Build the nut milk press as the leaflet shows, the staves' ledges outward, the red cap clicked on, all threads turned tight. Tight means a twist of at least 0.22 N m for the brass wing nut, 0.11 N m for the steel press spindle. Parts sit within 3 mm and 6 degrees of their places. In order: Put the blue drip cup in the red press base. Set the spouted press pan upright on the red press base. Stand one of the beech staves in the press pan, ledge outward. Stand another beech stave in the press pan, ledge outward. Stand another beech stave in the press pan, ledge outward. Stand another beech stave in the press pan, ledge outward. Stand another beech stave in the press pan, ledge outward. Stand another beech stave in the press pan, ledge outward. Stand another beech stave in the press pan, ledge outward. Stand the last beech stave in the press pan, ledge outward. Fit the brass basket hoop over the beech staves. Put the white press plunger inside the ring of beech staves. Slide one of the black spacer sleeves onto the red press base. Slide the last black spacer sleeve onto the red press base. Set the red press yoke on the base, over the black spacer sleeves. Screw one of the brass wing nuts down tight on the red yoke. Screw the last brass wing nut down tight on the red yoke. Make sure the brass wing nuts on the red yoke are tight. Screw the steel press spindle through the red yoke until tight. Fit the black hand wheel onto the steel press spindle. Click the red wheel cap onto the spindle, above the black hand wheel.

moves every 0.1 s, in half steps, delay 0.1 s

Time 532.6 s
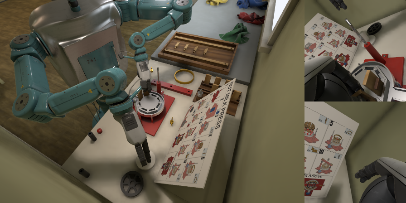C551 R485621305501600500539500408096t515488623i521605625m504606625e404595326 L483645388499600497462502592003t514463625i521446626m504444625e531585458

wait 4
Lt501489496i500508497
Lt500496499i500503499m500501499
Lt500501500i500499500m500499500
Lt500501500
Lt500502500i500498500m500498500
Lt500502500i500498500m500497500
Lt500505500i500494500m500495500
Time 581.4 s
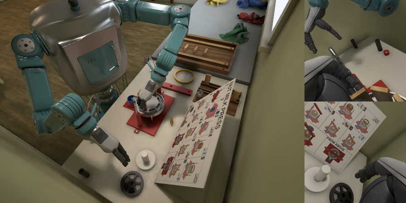C551 R460638305500600500580500440096t515488623i521605625m504606625e386634336 L482644365478597512548500588018t516470625i521438626m504437626e528588447

hold
Lt499500500
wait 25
L503492500
L506482501500500497500
L522470506499500496500
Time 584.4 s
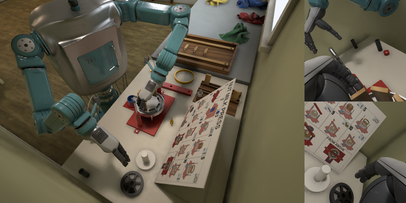C551 R460638305500600500580500440096t515488623i521605625m504606625e386634336 L482644365478597512548500588019t515471624i521436626m504436626e528588447

L541464512497500492500
L570462521493500487500
L591462528491500484500
L605466533490498483500e516480563
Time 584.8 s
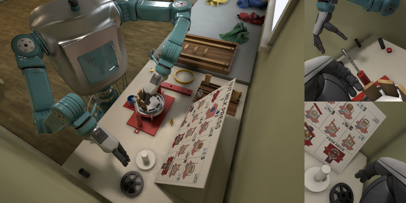C551 R460638305500600500580500440096t515488623i521605625m504606625e386634336 L491637367484598509548500588019t515471624i521436626m504436626e530584452

L612470535489498481500e513482562
L616476535489500478500e509492557
L618482534489500478500e506496550
L619490535489500478500e504500546
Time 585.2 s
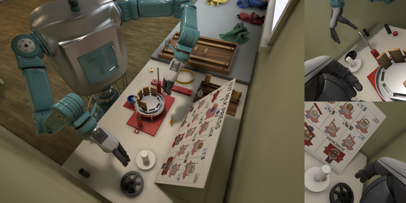C551 R460638305500600500580500440096t515488623i521605625m504606625e386634336 L515630374497600501547501588019t515471624i521436626m504436626e532581465

L619498535489498478500e503504542
L617508536491498477500
L616516535491500477500
L613526534490500480500
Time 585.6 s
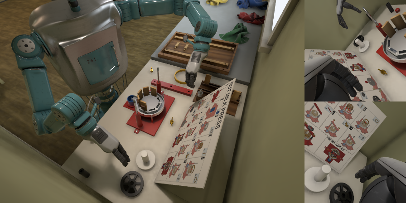C551 R460638305500600500580500440096t515488623i521605625m504606625e386634336 L541630381513599493546500589019t515471624i521436626m504436626e533583474

L611540534490498480500
L608548533490498480500e498524514
L604552531490500480500e498526504
L594548528492500481500e498528494
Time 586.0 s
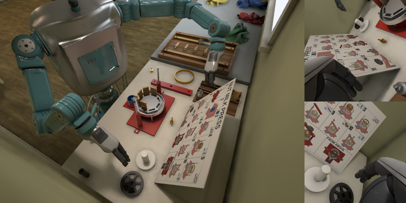C551 R460637305500600500580500440096t515488623i521605625m504606625e386634336 L565637388527595486546500589019t515471624i521436626m504436626e533588478

L581544523491500484500e499528488
L558530515495500489500
L535518511497500492500
L516508506
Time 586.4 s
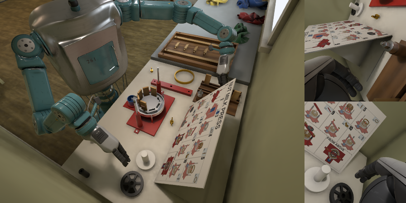C551 R460638305500600500580500440096t515488623i521605625m504606625e386634336 L583646393537591480546500589019t515471624i521436626m504436626e533593476

hold
hold
hold
hold
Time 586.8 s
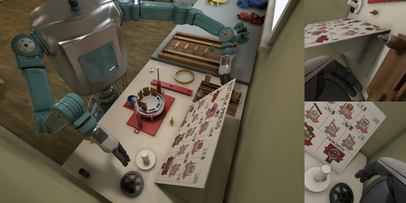C551 R460638305500600500580500440096t515488623i521605625m504606625e386634336 L585647394538590480546500589019t515471624i521436626m504436626e533594475

hold
L499504498
L500512497
L500522497
L500530497500502500500
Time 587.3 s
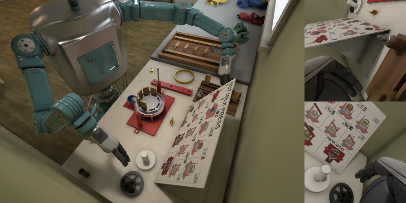C551 R460638305500600500580500440096t515488623i521605625m504606625e386634336 L585648394539590480546500589019t515471624i521436626m504436626e533595475

L500532497
L499530498
L499520498
L500510500
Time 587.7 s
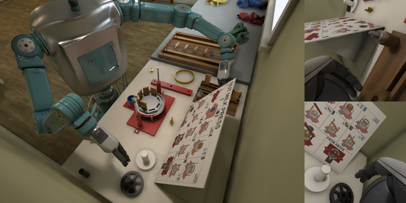C551 R460638305500600500580500440096t515488623i521605625m504606625e386634336 L585654393538590480547500588019t515471624i521436626m504436626e532598473

L500504500
hold
Lt500497500i500505500m500504500
Lt500494500i500507500m500506500
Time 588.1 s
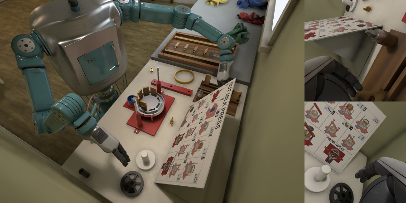C551 R460638305500600500580500440096t515488623i521605625m504606625e386634336 L585656393538590480547500588019t515471624i521436626m504436626e532599473

Li500507499m500506499
Lt500495500i500507499m500507499
Lt500495500i500506500m500506500
Lt500500499i500504500m500505500
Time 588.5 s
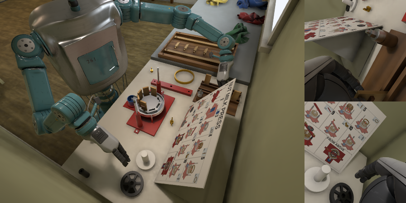C551 R460638305500600500580500440096t515488623i521605625m504606625e386634336 L585656393538590480547500588007t515465625i521444625m504443625e532599473

Lt500496499i500502499m500500499
Lt501490496i499504497m500501498
Lt502484495i499506497m501502498
Li499507497
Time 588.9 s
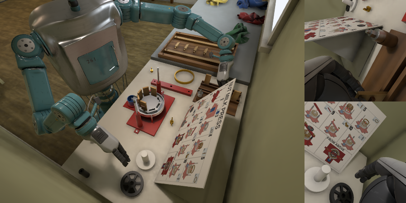C551 R460638305500600500580500440096t515488623i521605625m504606625e386634336 L585656393538590480547500588005t515465624i521446625m504445625e532599473

Lt501487496i499509497m501504498
Lt501488496
hold
hold
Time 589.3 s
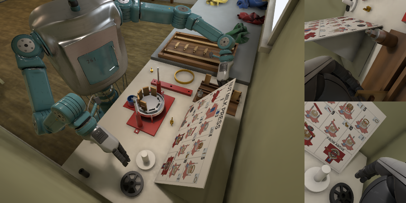C551 R460638305500600500580500440096t515488623i521605625m504606625e386634336 L585656393538590480547500588003t515463624i520445625m505445625e532599473

L498492501
L496480501
L483460497500504500500
L467446495498510501500
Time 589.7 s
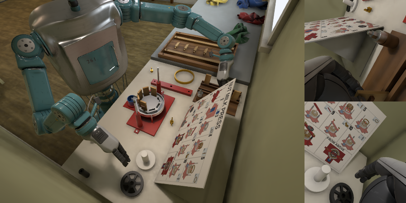C551 R460638305500600500580500440096t515488623i521605625m504606625e386634336 L585654393539590480547500588003t515463624i520445626m505445625e532598474

L445430493498516504500
L430422491496520505500e503464532
L419418490496524505500e501464529
L410422488497526507500e499470523
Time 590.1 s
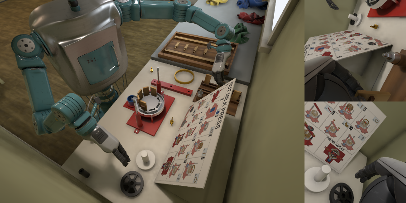C551 R460638305500600500580500440096t515488623i521605625m504606625e386634336 L574640391535590474556502583003t515463624i520445626m505445625e533592480

L403434486497528510500e499480516
L398452485497530510500e500488507
L392470484497532510500e500496503
L387486483497532510500e500502497
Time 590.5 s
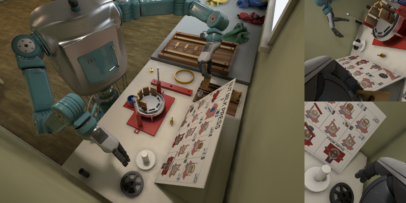C551 R460638305500600500580500440096t515488623i521605625m504606625e386634336 L553626388524591466571507570003t515463624i520445626m505445625e533587484

L386506481497532510500e502508489
L387522480497534510500e501514484
L388534482500534510500
L390542483500532510500
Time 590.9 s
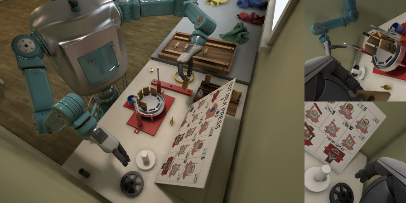C551 R460638305500600500580500440096t515488623i521605625m504606625e386634336 L529626384509591461585513551003t515463624i520445626m505445625e533588482

L405544485499526508500
L422538487500522507500
L444528491501516504500
L464518494500510503500
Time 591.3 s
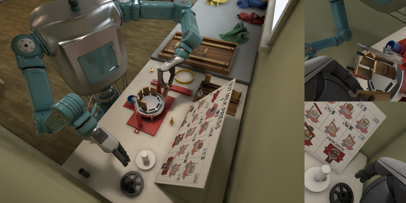C551 R460638305500600500580500440096t515488623i521605625m504606625e386634336 L507635381496592460592519533003t515463624i520445626m505445625e533594476

L483508497500506503500
hold
hold
L500500500
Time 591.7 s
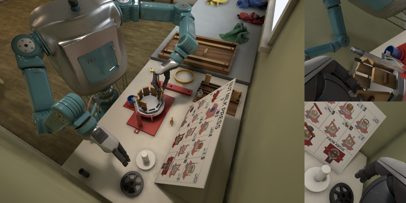C551 R460638305500600500580500440096t515488623i521605625m504606625e386634336 L502637380492591460594520528003t515463624i520445626m505445625e533596474

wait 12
L500502500
L501504502498502504500
L503506500497502507500
L503508500499502506500t501489496i500509496m499504498
L502508499500502503500e500500497
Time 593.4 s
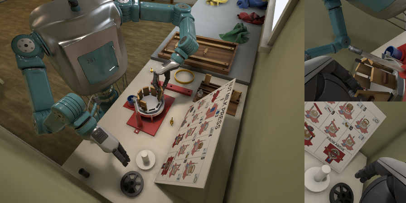C551 R460638305500600500580500440096t515488623i521605625m504606625e386634336 L503638380490591460593523527003t515463624i520445626m505445625e532597474

L502506499500502503500
L500502497500500500500
L499502498501500494500
L493504497502500489500
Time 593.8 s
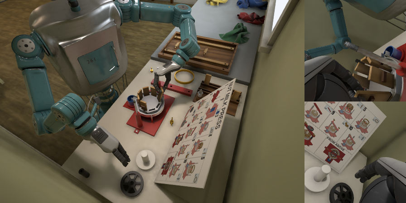C551 R460638305500600500580500440096t515488623i521605625m504606625e386634336 L503639380488591459593524526003t515464624i521446625m503445625e532597473

L489506498502500486500
L487504499502500486500
L490504503499500486500
L490508503498498487500
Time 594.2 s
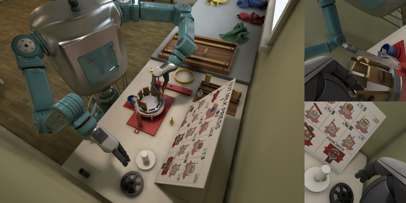C551 R460638305500600500580500440096t515488623i521605625m504606625e386634336 L501640380496592461595516527003t515464624i521446625m503445625e533595473

L491508504496498488500
L491508504497500490500
L492508503499500491500
L494510502498498494500
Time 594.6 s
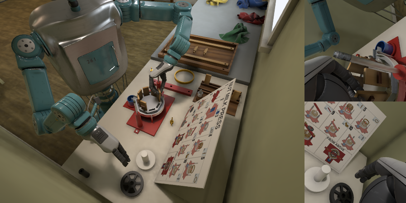C551 R460638305500600500580500440096t515488623i521605625m504606625e386634336 L499642381505591459596507527003t515464624i521446625m503445625e533594474

L495510504498498497500
L498510504
L500508503499500498500
L498506501
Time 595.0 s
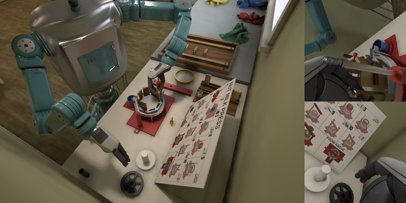C551 R460638305500600500580500440096t515488623i521605625m504606625e386634336 L499644381508590458596505528003t515464624i521446625m503445625e533594474

hold
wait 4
Lt501489497i500507497m501503499
Lt500495499i500503499m500501500
L501502502t500501500i500499500m499500500
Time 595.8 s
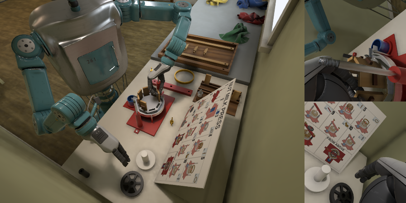C551 R460638305500600500580500440096t515488623i521605625m504606625e386634336 L498644381509590457596504528004t514464624i521446625m504445625e533594475

Lm500499500
Lt500502500i500498500m500498500
Lt501502500i500498500m500497500
Lt501504500i500496500m500496500
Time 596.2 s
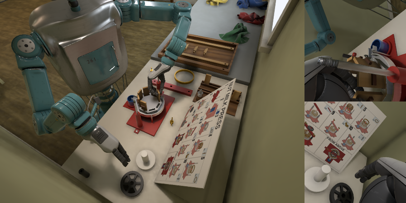C551 R460638305500600500580500440096t515488623i521605625m504606625e386634336 L499644381509590458596504528008t514466624i521444625m503443625e533594475

Lt501504500i500494500m500494500
Li500494500m501495500
hold
hold
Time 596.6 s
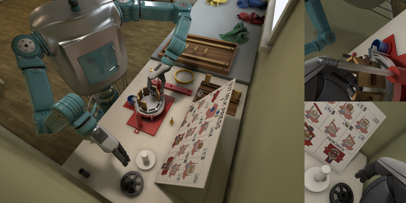C551 R460638305500600500580500440096t515488623i521605625m504606625e386634336 L499644381509590458596504528018t515470624i521437625m504437625e533594475

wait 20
L500498500
L500490500
L500480500500498500500
L504466502502490499500e501476509
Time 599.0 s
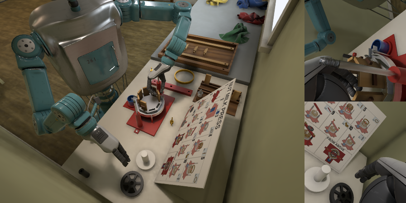C551 R460638305500600500580500440096t515488623i521605625m504606625e386634336 L499643381509590457596504528019t515470624i521436625m504437625e533594475

L512458506503480500500e502468516
L520460510504464502500e501466529
L531470515505448504500
L538482519505432504500
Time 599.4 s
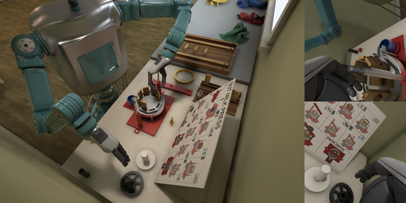C551 R460638305500600500580500440096t515488623i521605625m504606625e386634336 L501636383515591461591504542019t515470624i521436625m504437625e533588478

L544492523506422505500
L546498523507418507500
L549500524506418508500
L551498523504418509500
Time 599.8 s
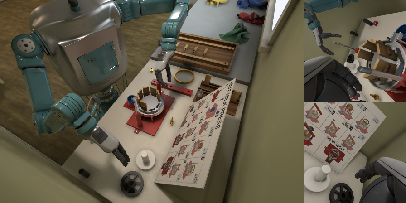C551 R460638305500600500580500440096t515488623i521605625m504606625e386634336 L511633388528593478556503583019t515470624i521436625m504437625e532584486

L551498523503416510500
L554500523501416509500e501496494
L554500523500418510500e501494487
L552498524499418508500
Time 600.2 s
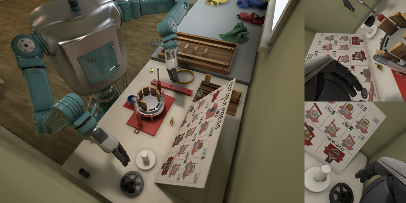C551 R460638305500600500580500440096t515488623i521605625m504606625e386634336 L522633394529596498498503600019t515470624i521436625m504437625e532584488

L552498524497418510500
L552500524497418510500
L553500526496416508500
L553500526495418506500e503496473
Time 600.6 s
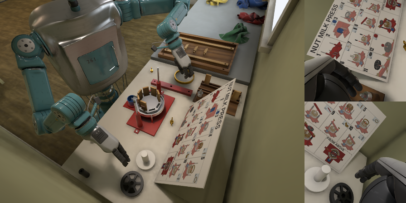C551 R460638305500600500580500440096t515488623i521605625m504606625e386634336 L533633400519597512442502581019t515470624i521436625m504437625e533584484

L553500526492418506500e501496474
L553500529491418504500e500500473
L553502529492418503500e501502474
L553502529492418503500e501504474
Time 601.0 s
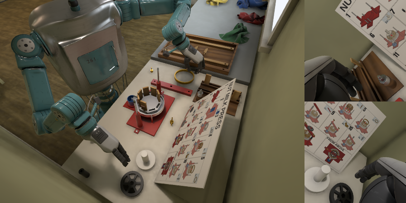C551 R460637305500600500580500440096t515488623i521605625m504606625e386634336 L544633405506599514406501533019t515470624i521436625m504437625e533584479

L551500527491418501500e501506474
L551506530492418499500e500502476
L550518528492420496500e499486471
L550532528492420496500e498476470
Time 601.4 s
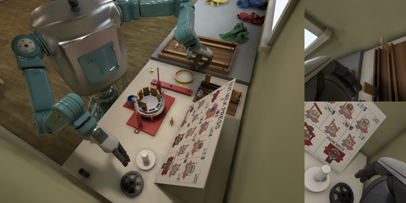C551 R460638305500600500580500440096t515488623i521605625m504606625e386634336 L555634412497600509404500473019t515470624i521436625m504437625e533585474

L550542528491420494500e498492467
L546548526493428493500e498512470
L538548522495440494500
L526538516496456495500
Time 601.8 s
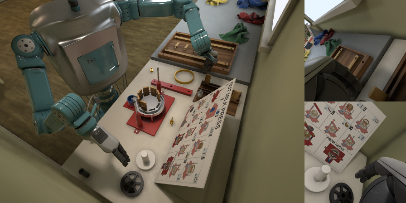C551 R460638305500600500580500440096t515488623i521605625m504606625e386634336 L565642417498600502434500425019t515470624i521436625m504437625e533584467

L516524508498472497500
L508510504
hold
L500500500500500500500
